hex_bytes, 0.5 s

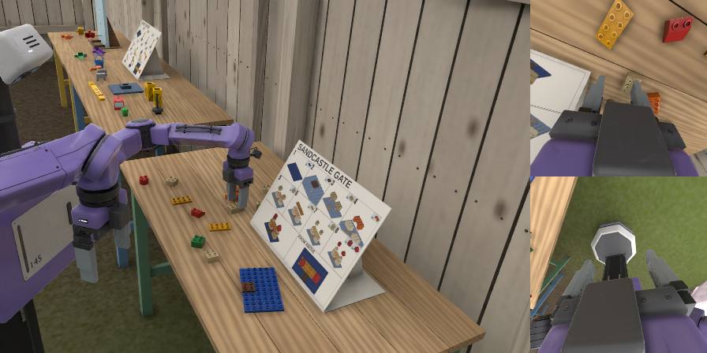R -254 540 689, 0 100 0, -28 0 -96, 94. L -42 751 1274, 1 100 -1, -64 1 77, 48. Base. Camera 1551, 3 46 89, 100 -6 0

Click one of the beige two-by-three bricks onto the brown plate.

8008008008008008000007878E18868008018D57BF800800800
